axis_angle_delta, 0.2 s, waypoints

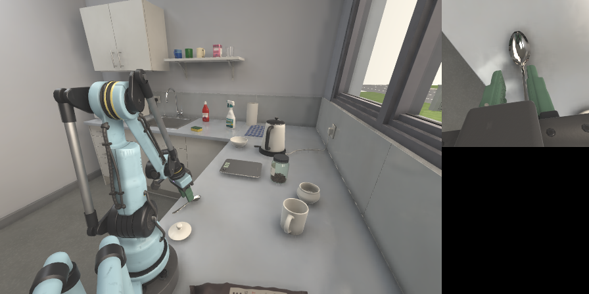R 178 246 918, 26 10 -96, 35 -94 0, 30. Camera 40 -356 1384, 40 83 -38, 90 -44 0

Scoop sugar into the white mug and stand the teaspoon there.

position: -1.6 -1.1 -0.6; rotation: -0.29 0.91 -0.29 1.9
